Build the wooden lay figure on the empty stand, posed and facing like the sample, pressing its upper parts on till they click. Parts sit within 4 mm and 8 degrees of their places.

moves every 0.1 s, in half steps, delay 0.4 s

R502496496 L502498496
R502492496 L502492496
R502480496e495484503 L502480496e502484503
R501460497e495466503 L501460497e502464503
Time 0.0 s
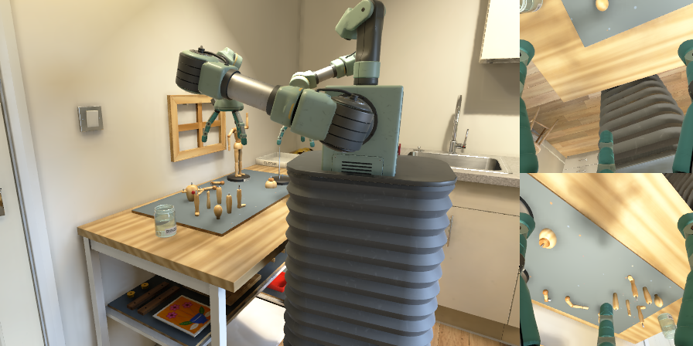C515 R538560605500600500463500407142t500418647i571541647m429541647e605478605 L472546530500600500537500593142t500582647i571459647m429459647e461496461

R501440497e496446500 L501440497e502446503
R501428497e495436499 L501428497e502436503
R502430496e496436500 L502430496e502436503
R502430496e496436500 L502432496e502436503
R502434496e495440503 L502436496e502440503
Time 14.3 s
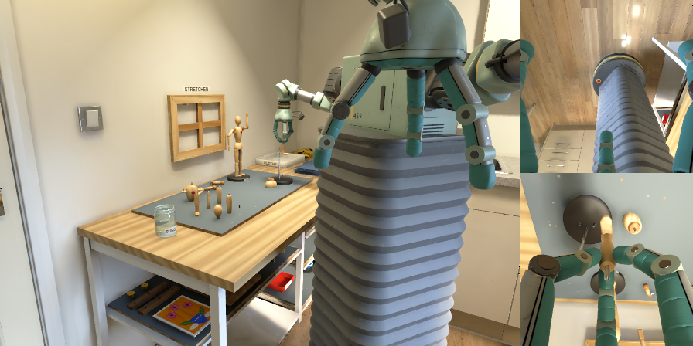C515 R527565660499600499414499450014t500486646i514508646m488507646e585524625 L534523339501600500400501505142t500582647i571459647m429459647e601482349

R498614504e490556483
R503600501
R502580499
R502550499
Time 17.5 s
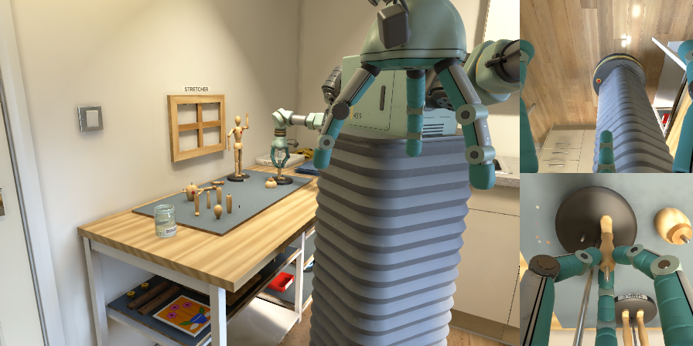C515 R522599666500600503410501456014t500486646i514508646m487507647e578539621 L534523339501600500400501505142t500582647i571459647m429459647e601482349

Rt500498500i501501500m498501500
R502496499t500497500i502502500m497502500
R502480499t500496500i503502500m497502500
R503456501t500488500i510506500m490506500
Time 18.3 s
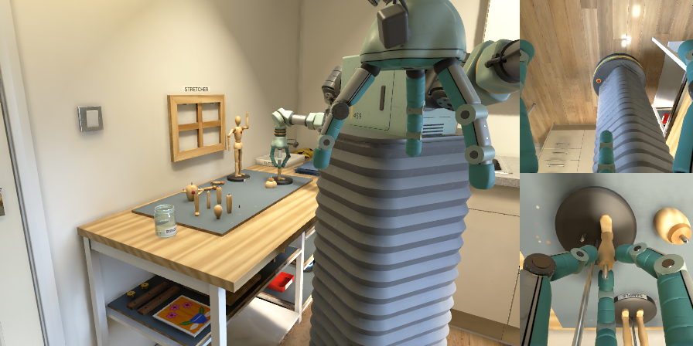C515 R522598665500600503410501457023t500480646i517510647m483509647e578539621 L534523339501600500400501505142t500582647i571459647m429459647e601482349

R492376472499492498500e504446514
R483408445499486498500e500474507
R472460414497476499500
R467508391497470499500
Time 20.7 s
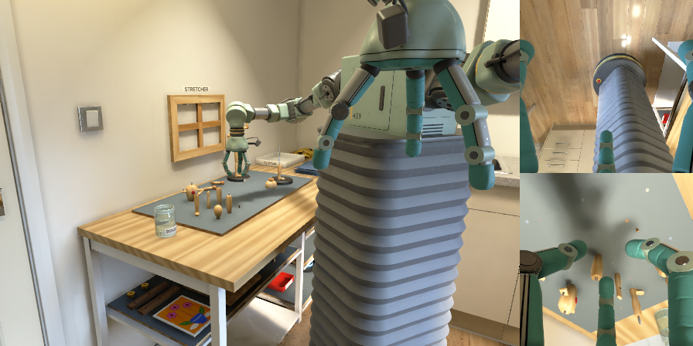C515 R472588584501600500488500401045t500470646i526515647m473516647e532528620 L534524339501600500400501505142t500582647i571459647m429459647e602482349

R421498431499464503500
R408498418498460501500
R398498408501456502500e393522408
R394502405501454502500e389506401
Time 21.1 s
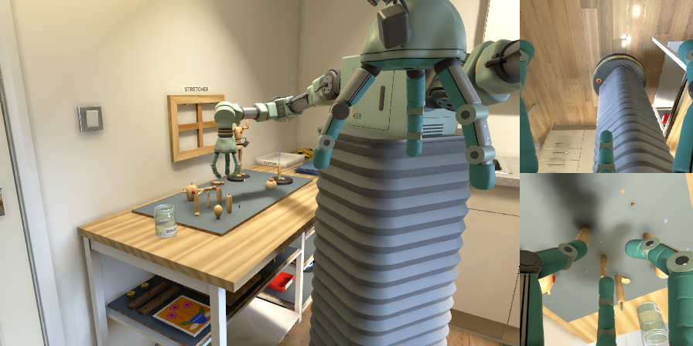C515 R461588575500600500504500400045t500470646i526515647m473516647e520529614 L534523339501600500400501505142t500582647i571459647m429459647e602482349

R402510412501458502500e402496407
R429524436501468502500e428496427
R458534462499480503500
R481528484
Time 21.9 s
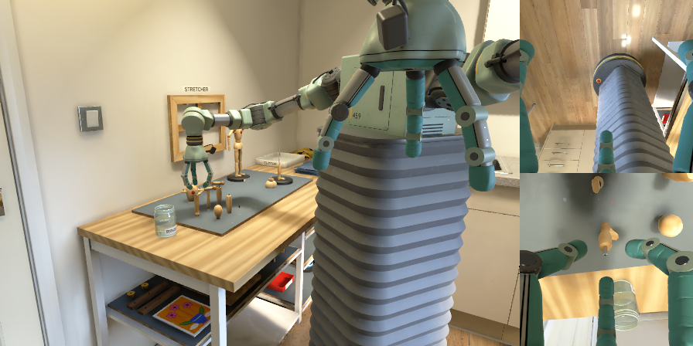C515 R438593554500600500538500408045t500470646i526515647m473516647e498533592 L534524339501600500400501505142t500582647i571459647m429459647e602482349

hold
R503508501500502500500t500505500i495497500m505497500
R504520502
R505536504i495497500m505497500
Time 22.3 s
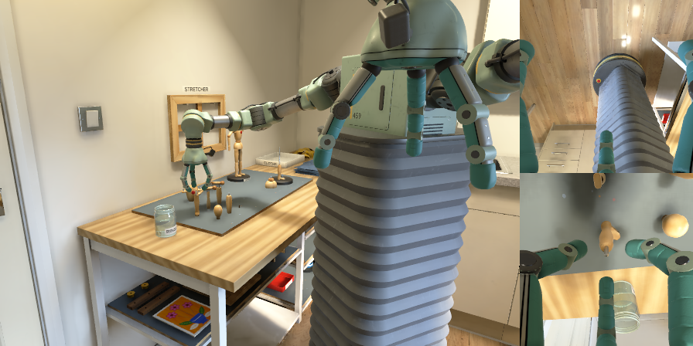C515 R438595554500600500539500408045t500470646i526515647m473516647e497534592 L534523339501600500400501504142t500582647i571459647m429459647e602482349

R503544505500502500500t500505500i495497500m505497500
R502542503i495497500m505497500
R501534502t500504500i495497500m505497500
R503522501t500505500i495497499m505497499
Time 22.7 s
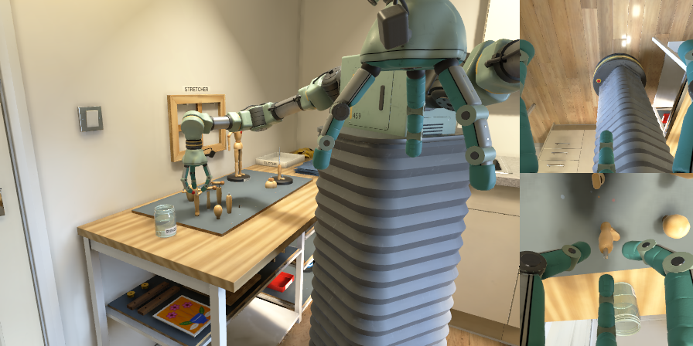C515 R438596554500600500538500408037t500474646i523513647m477513647e498534592 L534524339501600500400501505142t500582647i571459647m429459647e602482349

R503510501i495497499m505497499
Rt500505500i495497500m505497500
Rt500505500i496498500
Rt500505500i496498500m504498500
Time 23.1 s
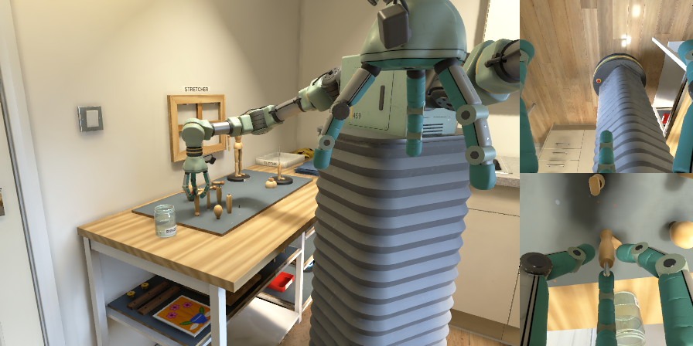C515 R438603554500600500538500407025t500479646i517510647m482510647e498538591 L534524339501600500400501505142t500582647i571459647m429459647e602482349

Rt500502499i497498498m503498498
Rt500504497i492495495m508495495
R503496501t500508496i489493493m512493493
R502478499t500508496m511494494
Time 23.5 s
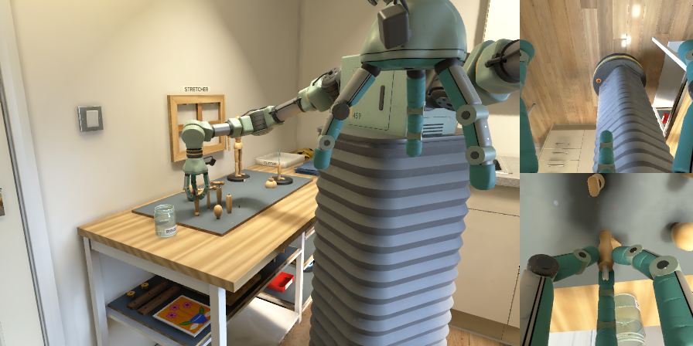C515 R438604554500600500538500407015t500484647i513508647m487508647e498538590 L534524339501600500400501505142t500582647i571459647m429459647e602482349

R503454501
R505420504501498502500
R507392508500494500500
R513370513500488500500
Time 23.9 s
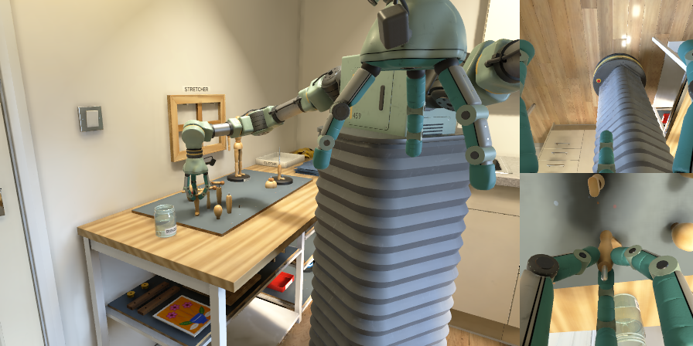C515 R438603554500600500538500407013t500484646i512507646m487507646e498538590 L534524339501600500400501505142t500582647i571459647m429459647e602482349

R520360521500484500500
R534362538500480500500
R551374553500478500500
R569402575500476500500
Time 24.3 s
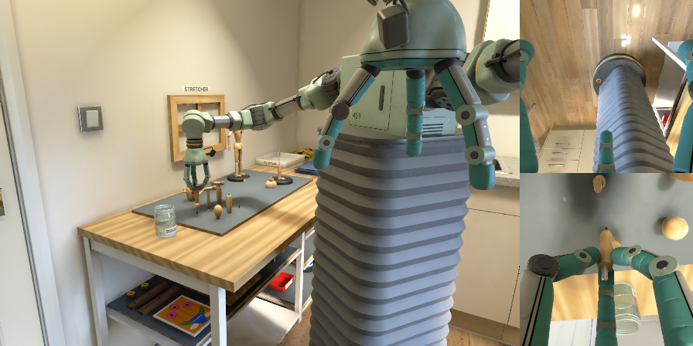C515 R438590555500600500540500408013t500484646i512507646m488507646e498531594 L534524339501600500400501505142t500582647i571459647m429459647e602482349

R585432594499476498500
R595460606499476498500
R600478612499478498500
R603488613502478499500
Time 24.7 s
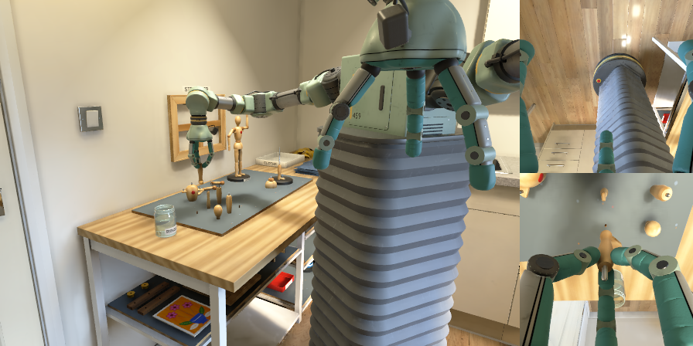C515 R444570562499600500550501413013t500484646i512507646m488507646e502519603 L534524339501600500400501505142t500582647i571459647m429459647e602482349

R603492613502478499500
R603494613500478500500
R603494613500478500500
R604492615500480500500
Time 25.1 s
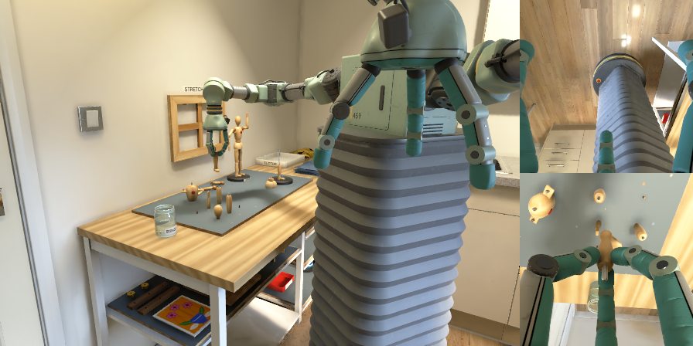C515 R458566578500600500560500420013t500484646i512507646m487507646e518507617 L534523339501600500400501504142t500582647i571459647m429459647e602482349

R604492615500480500500
R604492615500480500500e606422509
R604494615500478500500
R604494615500478500500
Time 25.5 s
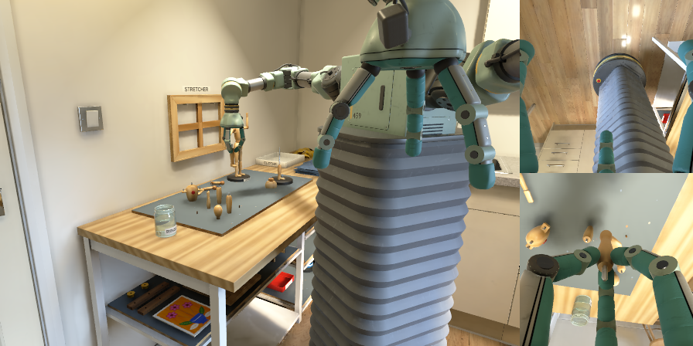C515 R473566596500600501569501427013t500484646i512507646m487507646e536489624 L534523339501600500400501505142t500582647i571459647m429459647e602482349

R604494615500478500500
R604494615500480500500
R604494615500480500500e583474494
R604494615500478500500e576484494
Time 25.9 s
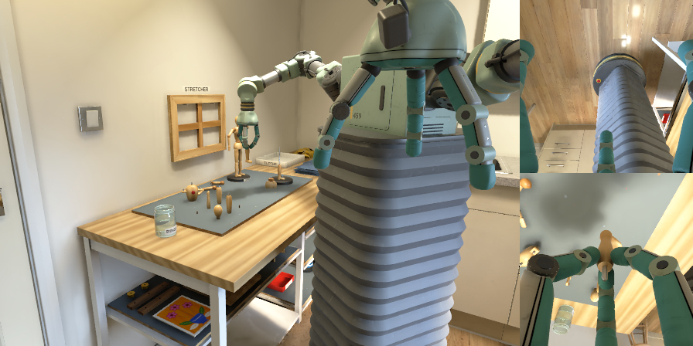C515 R488565614500600500577500436013t500484646i512507646m487507646e552478625 L534524339501600500400501505142t500582647i571459647m429459647e602482349

R604494615500478500500e571490494
R604494615500478500500e564496494
R604494615502478499500e558504495
R604494615502478499500
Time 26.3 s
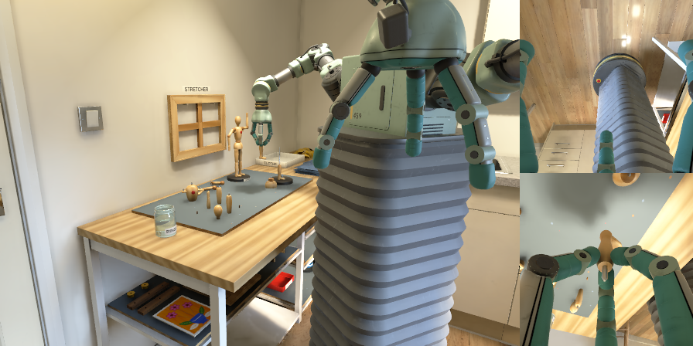C515 R503564631500600500583500444013t500484646i512507646m487507646e565472625 L534523339501600500400501505142t500582647i571459647m429459647e602482349

R603496613502478499500
R597498614500478500500
R582502612500480500500
R543520598500484500500
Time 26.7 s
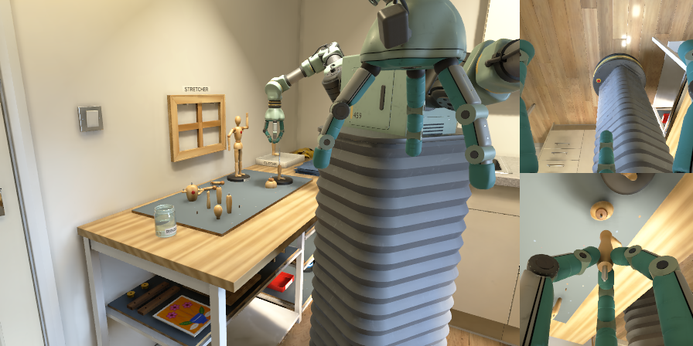C515 R518564649500600500589500454013t500484646i512507646m487507646e575472624 L534524339501600500400501504142t500582647i571459647m429459647e602482349

R501540579i490495495
R480570552
R478594530
R488612512e468576517
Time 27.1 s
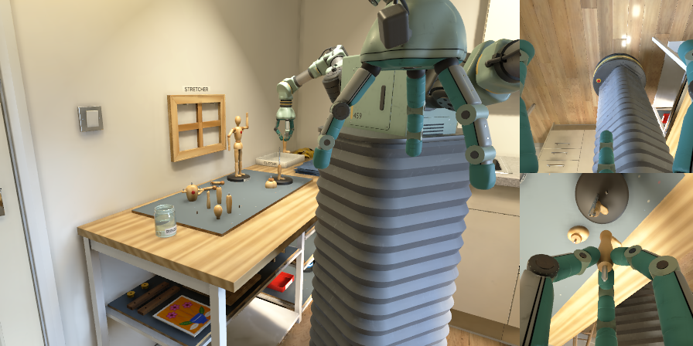C515 R530565667500600500593500463013t500484646i512507646m488507646e578476625 L534523339501600500400501505142t500582647i571459647m429459647e601482349

R498616504e476578514
R503602501
R503580501
R502550499
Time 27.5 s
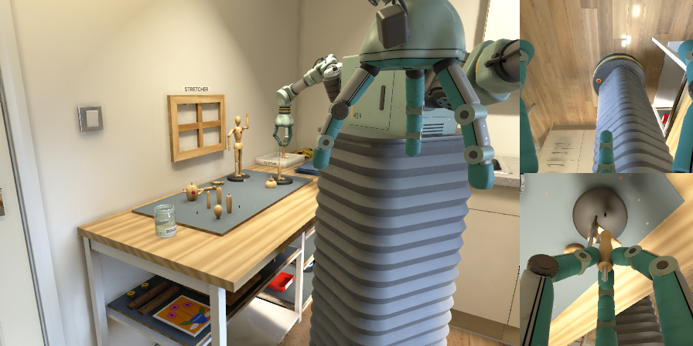C515 R527577673500600499594500466013t500484646i512507646m487507646e571486628 L534524339501600500400501505142t500582647i571459647m429459647e601482349

hold
hold
hold
hold
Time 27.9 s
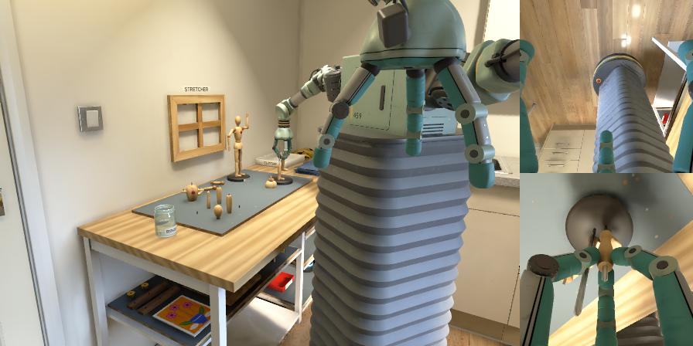C515 R527592673500600500594500466013t500484646i512507646m487507646e568496629 L534523339501600500400501505142t500582647i571459647m429459647e601482349

hold
R504500500500496500500
R504504500499494503500
R503510498
R503514498499496503500
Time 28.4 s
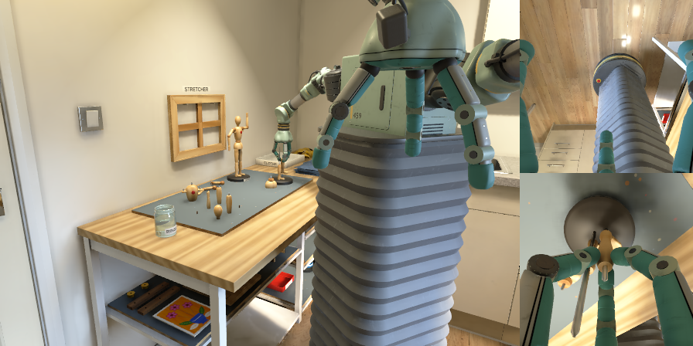C515 R527593673500600500594500466013t500484646i512507646m487507646e568497629 L534523339501600500400501505142t500582647i571459647m429459647e601482349

R503518498499498503500
R502520499499498505500
R504522500497498507500
R503522501498500508500
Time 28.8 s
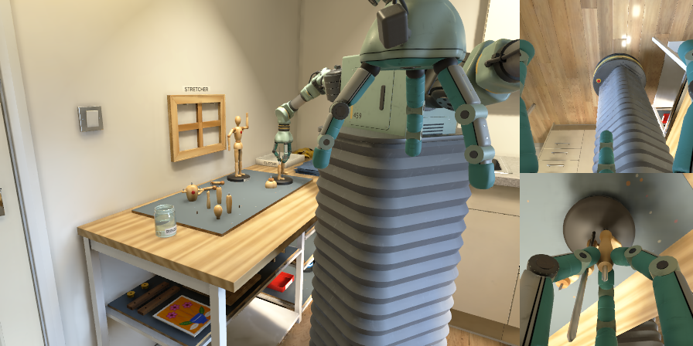C515 R527594673499600500595501468013t500484646i512507646m487507646e568498629 L534523339501600500400501505142t500582647i571459647m429459647e601482349

R504516500497500507500
hold
R502502499499500503500
hold
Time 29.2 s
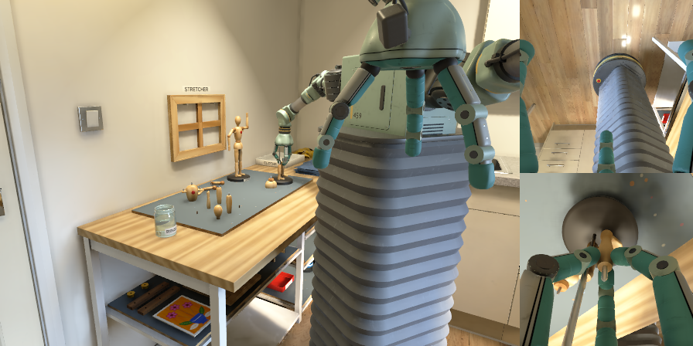C515 R527598673496600498595503469013t500484646i512507646m487507646e569501630 L534523339501600500400501505142t500582647i571459647m429459647e601482349

R502498499
hold
Rt500506497i493496496m508496495
Rt500502499i498498499m503499499
R503498501t500499500i501500500m499500500
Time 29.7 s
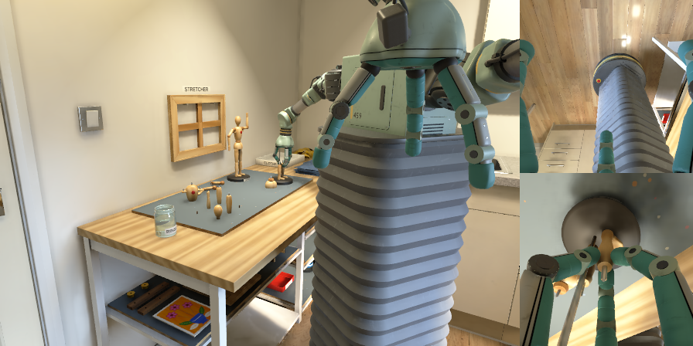C515 R527599673494600498595505469013t500484646i512507646m487507646e569502630 L534523339501600500400501505142t500582647i571459647m429459647e601482349

Rt500498500i502501500m498501500
R503496501t500497500i503502500m497502500
R502480499t500496500i503502500m496502500
R502456499t500488500i511507500m489506500
R502422499t500487500i513508500m488507500
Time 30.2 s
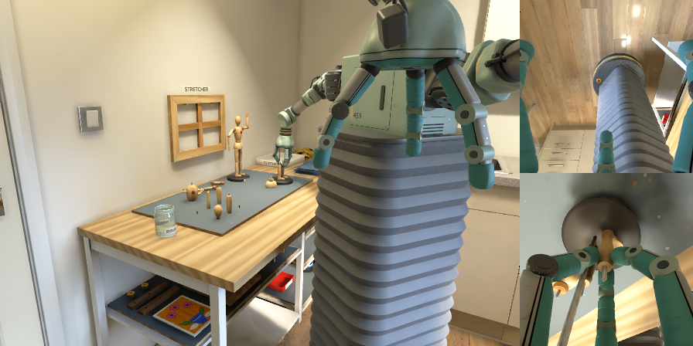C515 R527599673494600498595505469016t500483646i513507646m486508647e569502630 L534523339501600500400501505142t500582647i571459647m429459647e601482349

R504392500m490506500
R503368498e527420491
R500358496500498500500
R488364484500490500500
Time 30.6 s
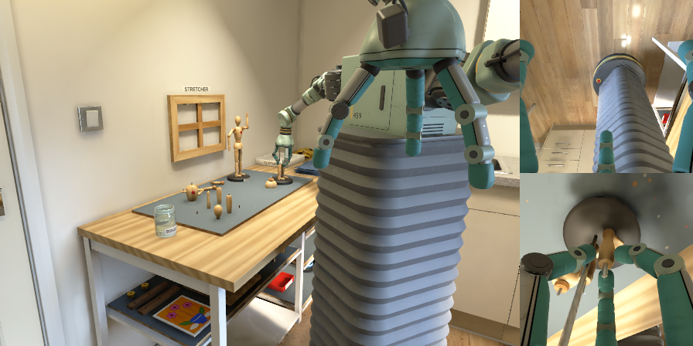C515 R527597673494600498595505469027t500477647i517510646m482510646e570501629 L534523339501600500400501505142t500582647i571459647m429459647e601482349

R472384465500478500500
R448430438500462500500
R431474416502448499500
R417510401502438499500e472490500
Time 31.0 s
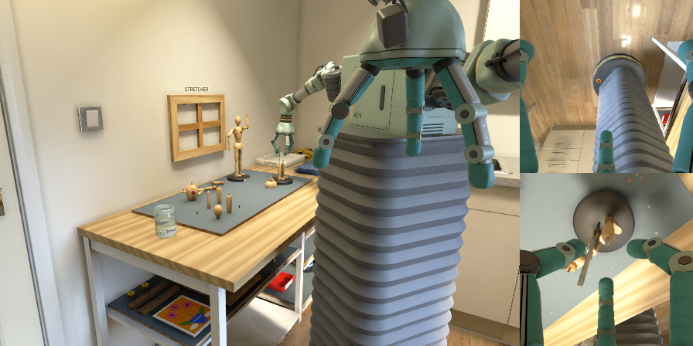C515 R527578673494600498595505469049t500467646i528516646m472516646e574486628 L534523339501600500400501505142t500582647i571459647m429459647e601482349

R412526392502434499500
R410532389502432499500
R410532389503432501500
R410532389501430502500
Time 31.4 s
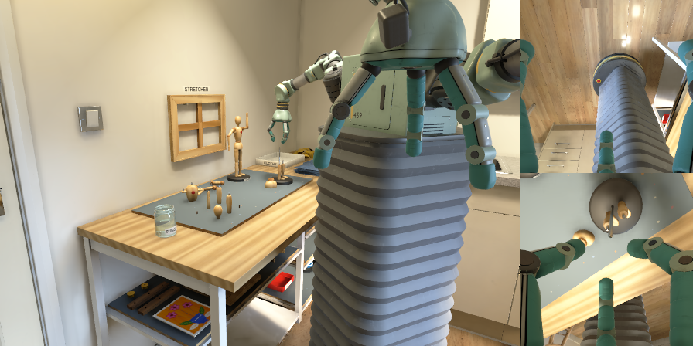C515 R520567664495600498599504488049t500467646i528516646m472516646e573479626 L534524339501600500400501504142t500582647i571459647m429459647e601482349

R410532389501430502500e429524506
R409534387502430499500e423530504
R409534387502432499500
R407534388502432499500
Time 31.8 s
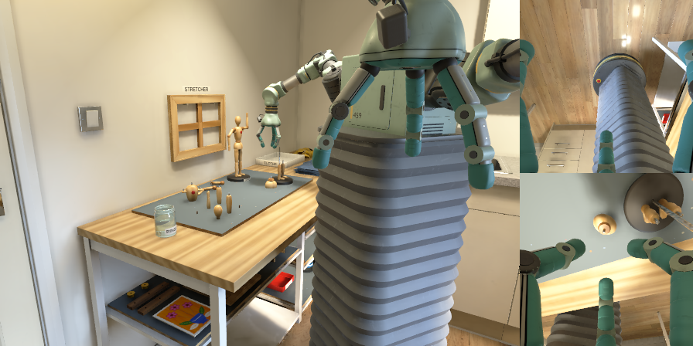C515 R506572647497600498597504523049t500467646i528516646m472516646e565480627 L534523339501600500400501505142t500582647i571459647m429459647e601482349

R408532390502432499500
R408532390503432501500
R410534389503432501500
R410534389503432501500
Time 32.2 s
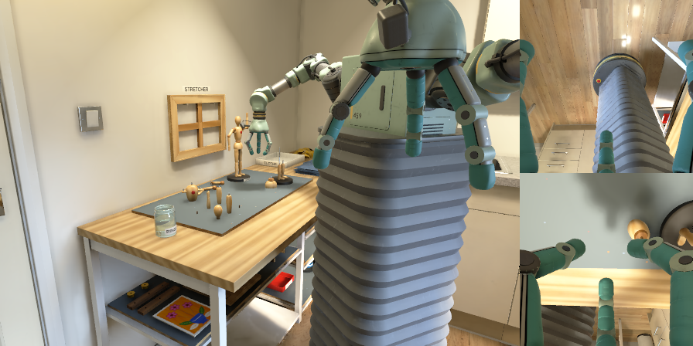C515 R492577630498600498582503557049t500467646i528516646m472516646e553484627 L534524339501600500400501505142t500582647i571459647m429459647e602482349

R410534389502432499500
R410532389502432499500
R410534389502432499500
R415538395500436500500
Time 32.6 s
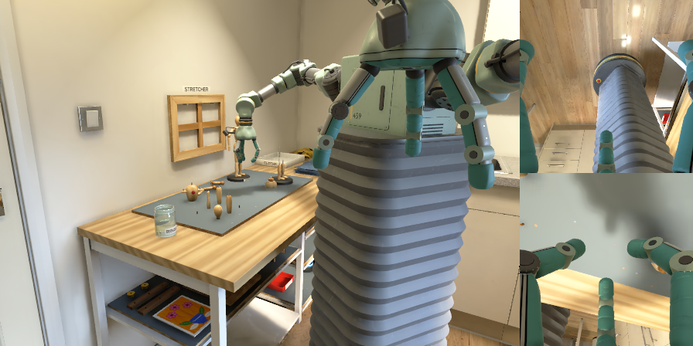C515 R480582615499600499561502580049t500467646i528516646m472516646e542490626 L534523339501600500400501505142t500582647i571459647m429459647e602482349

R423544404501442502500
R444550431501456502500
R466550455
R486538480
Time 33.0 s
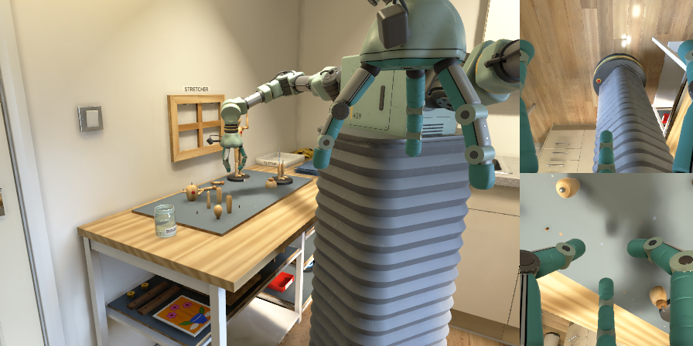C515 R464588596500600500524500597049t500467646i528516646m472516646e523505620 L534523339501600500400501505142t500582647i571459647m429459647e602482349

R498522492500494500500
R502508499500498500500
hold
R502498499
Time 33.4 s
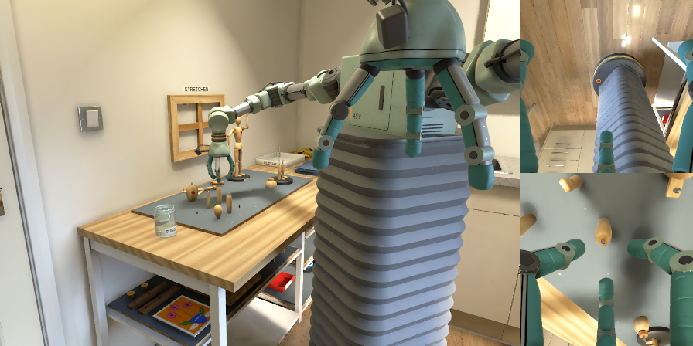C515 R456596585500600500502500600049t500467646i528516646m472516646e515514614 L534524339501600500400501505142t500582647i571459647m429459647e602482349

hold
R502498499t500504500i497498500m503498500
R502506499t500505500i496498500m504498500
R502516499m504498500
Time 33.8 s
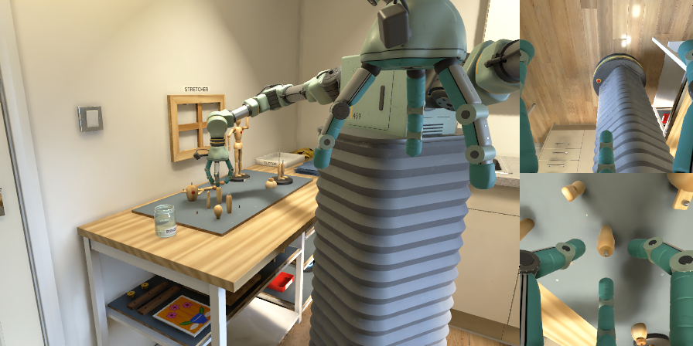C515 R455598584500600500500500600049t500467646i528516646m472516646e515514614 L534523339501600500400501504142t500582647i571459647m429459647e602482349

R502528499t500505500i496498500m504498500e490508492
R502534499t500504500i497498500m504498500
R502532499499500503500t500505500i497498500m504498500
R503526501t500504500i497498500m504498500
R503516501t500504500i496498500m504498500
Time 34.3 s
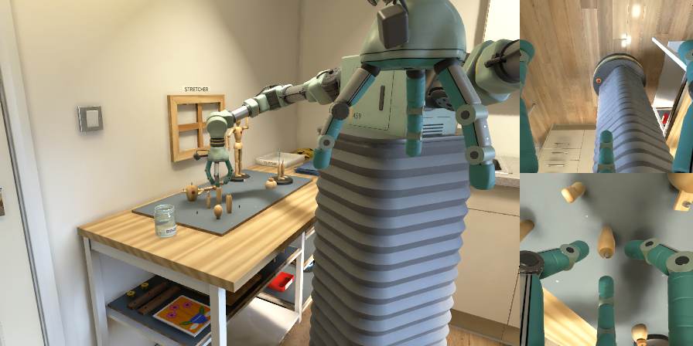C515 R455599584500600500500500600040t500472646i525514646m475514646e514515613 L534523339501600500400501505142t500582647i571459647m429459647e602482349

Rt500504500i496498500m504498500
Rt500504500i496498500m504498500
Rt500504500i496498500m504498500
Rt500504500i496498500m504497500
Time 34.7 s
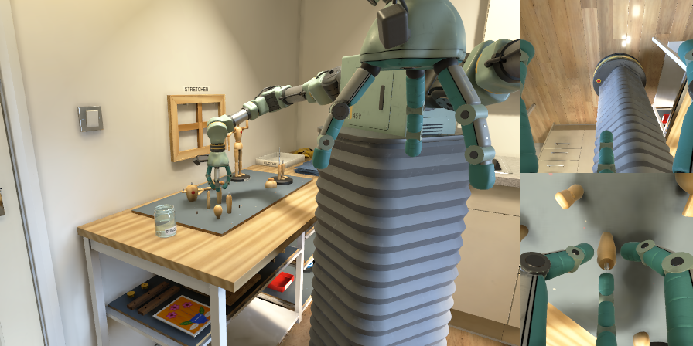C515 R455605584500600500500500600030t500478646i521512646m480512646e513516613 L534524339501600500400501505142t500582647i571459647m429459647e602482349

Rt500505500i496497500m504497500
Rt500501499i498499499m502499499
R503494501t500505497i493496496m507496496
R503478501t500509495i488493493m512493493
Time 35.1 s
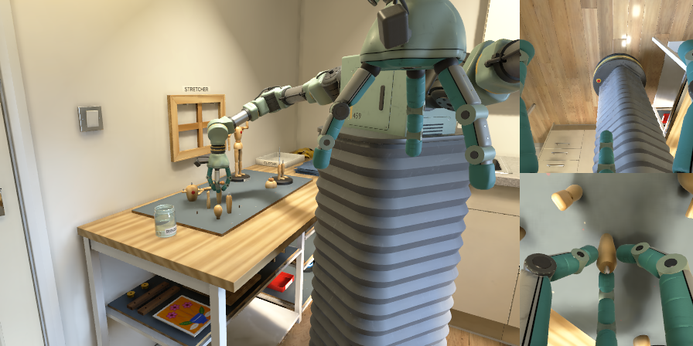C515 R455605584499600500500500600021t500483646i516510646m484509647e513517613 L534523339501600500400501505142t500582647i571459647m429459647e602482349

R505454504t500510495i487492493m514492492
R519430516m513493493
R538414536
R565420561
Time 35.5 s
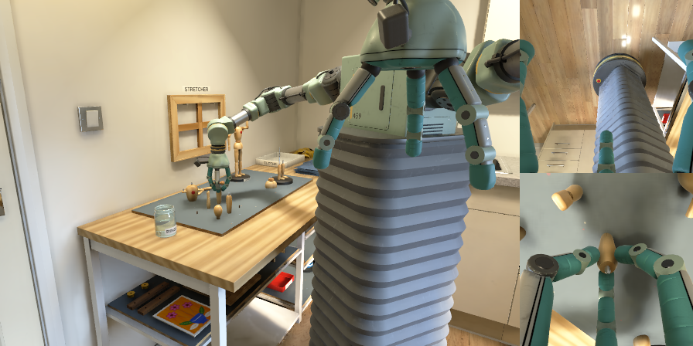C515 R455605584499600500500500600018t500484646i515509646m485508646e513517613 L534524339501600500400501505142t500582647i571459647m429459647e602482349

R586432584
R601444598499502498500
R607452604
R607452604
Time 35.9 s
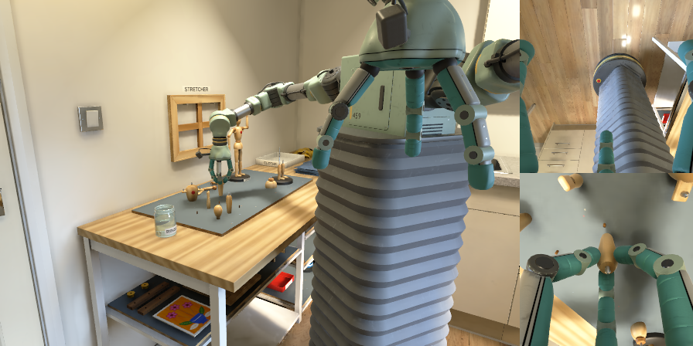C515 R458596587499600500500500600017t500485646i515509646m486508646e516512615 L534524339501600500400501505142t500582647i571459647m429459647e602482349

R610454604e602416522
R610454604500502500500e603422515
R610454604e604430510
R610454604e601438505
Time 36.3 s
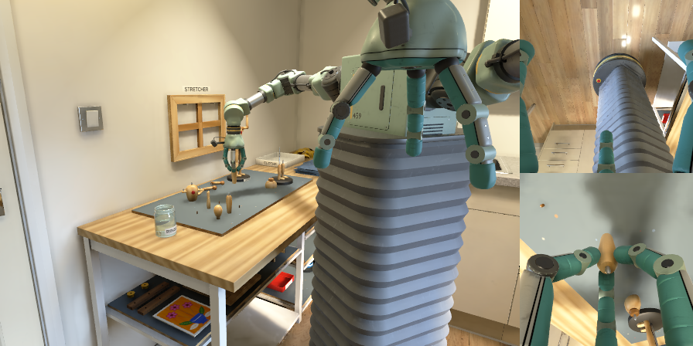C515 R474587604500600500501500600017t500485646i515509646m486508646e534495624 L534523339501600500400501504142t500582647i571459647m429459647e602482349

R610454604500502500500e598444499
R610454604e593450495
R608454605502502499500e591458492
R608454605e584462489
